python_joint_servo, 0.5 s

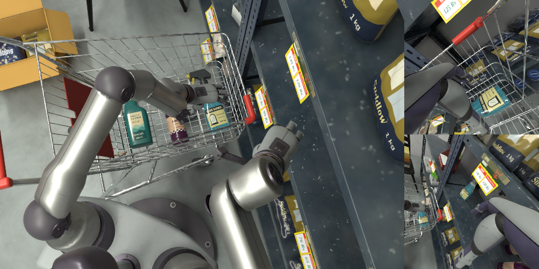R joints -38 -11 124 -50 62 66, 366 -218 1127, 0 0 -100, 98 -20 0, 106, tips 16 -12 136, 28 115 137, 5 116 138, -18 116 134. L joints -12 68 101 -20 -20 -19, 572 4 643, 6 -8 -99, -68 73 -10, 106, tips 17 12 136, 28 -115 137, 6 -116 138, -18 -116 134. Camera 106 -163 2052, 25 10 -96, 41 -91 1
right.servo_j([-0.667, -0.192, 2.157, -0.868, 1.074, 1.149])
right.gripper.move(0.106)
right.move_thumb(0.016, -0.012, 0.136)
right.move_index(0.028, 0.115, 0.137)
right.move_middle(0.005, 0.116, 0.138)
right.move_ring(-0.018, 0.116, 0.134)
left.servo_j([-0.216, 1.180, 1.769, -0.343, -0.348, -0.334])
left.gripper.move(0.106)
left.move_thumb(0.017, 0.012, 0.136)
left.move_index(0.028, -0.115, 0.137)
left.move_middle(0.006, -0.116, 0.138)
left.move_ring(-0.018, -0.116, 0.134)

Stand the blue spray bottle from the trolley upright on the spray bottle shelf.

right.servo_j([-0.666, -0.192, 2.156, -0.867, 1.073, 1.148])
left.servo_j([-0.214, 1.221, 1.740, -0.333, -0.369, -0.366])
